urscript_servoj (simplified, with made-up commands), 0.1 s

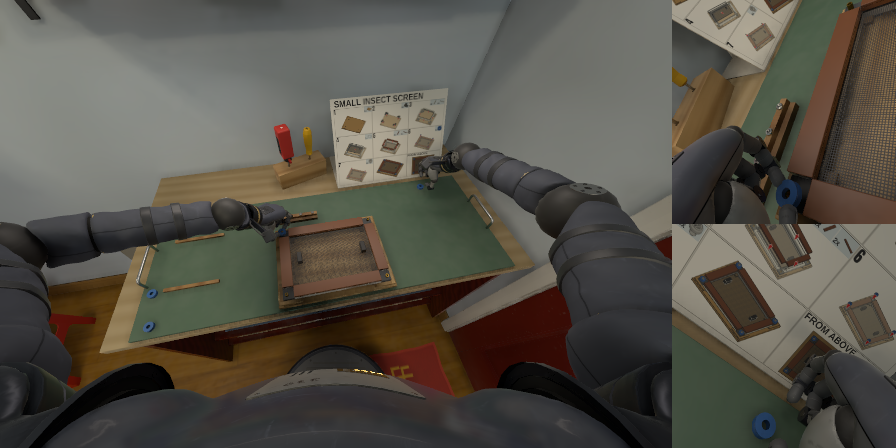R joints 73 33 -98 41 95 -31 -3, 733 -328 857, 0 0 -100, 98 18 0, 21, tips 16 21 106, 17 72 107, 6 43 74, -10 40 66, -21 40 59. L joints 68 53 -100 107 43 -37 40, 510 173 857, 0 0 -100, -83 56 0, 9, tips 18 -29 107, 18 -62 108, 6 -44 63, -10 -42 56, -22 -42 51. Torso joints 755. Base. Head 0 55. Camera 122 0 1455, 57 0 -82, 0 -100 0
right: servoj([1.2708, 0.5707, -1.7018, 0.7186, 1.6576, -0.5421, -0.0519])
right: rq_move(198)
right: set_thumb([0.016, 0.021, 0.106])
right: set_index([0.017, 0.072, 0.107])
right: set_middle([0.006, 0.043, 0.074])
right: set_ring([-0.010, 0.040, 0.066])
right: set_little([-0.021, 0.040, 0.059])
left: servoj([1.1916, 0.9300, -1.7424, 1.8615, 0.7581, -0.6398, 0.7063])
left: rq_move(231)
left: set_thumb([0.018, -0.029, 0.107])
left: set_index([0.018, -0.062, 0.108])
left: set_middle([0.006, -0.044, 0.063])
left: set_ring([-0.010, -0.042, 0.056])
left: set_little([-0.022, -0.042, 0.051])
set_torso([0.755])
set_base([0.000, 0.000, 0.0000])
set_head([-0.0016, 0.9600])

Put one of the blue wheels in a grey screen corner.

right: set_middle([0.006, 0.043, 0.073])
right: set_ring([-0.010, 0.041, 0.066])
left: servoj([1.1854, 0.9271, -1.7419, 1.8553, 0.7526, -0.6353, 0.7074])
left: rq_move(255)
left: set_thumb([0.018, -0.033, 0.105])
left: set_index([0.019, -0.055, 0.105])
left: set_ring([-0.010, -0.043, 0.056])
set_base([0.000, 0.000, 0.0001])
